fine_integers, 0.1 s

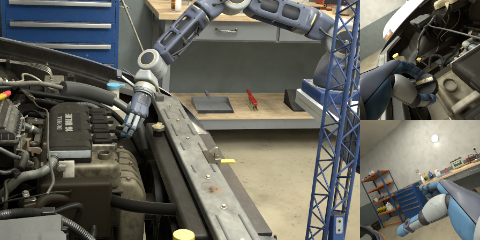R 621 -70 1018, 29 95 -9, 92 -26 29, 81, tips 13 -10 103, 18 89 104, 3 90 105, -11 90 102. L 95 809 848, 0 40 -92, 100 0 0, 45, tips 12 -10 104, 20 -67 105, 5 -67 105, -9 -37 47. Camera -1514 972 1439, 93 -19 -32, -18 -98 5
62063,-6956,101801,-13769,-13722,-15656,8060,1251,-1033,10330,1776,8897,10428,329,8961,10529,-1056,8988,10219,9510,80949,84814,-19934,-19898,-4167,4496,1191,-974,10436,1957,-6745,10512,519,-6715,10483,-856,-3660,4708

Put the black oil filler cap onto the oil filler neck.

62067,-6968,101796,-13765,-13721,-15666,8060,1251,-1033,10330,1776,8897,10428,329,8961,10529,-1056,8988,10219,9608,80948,84816,-19933,-19883,-4172,3006,1391,-3174,10036,1857,-5545,10312,518,-5718,10285,-855,-3669,4711
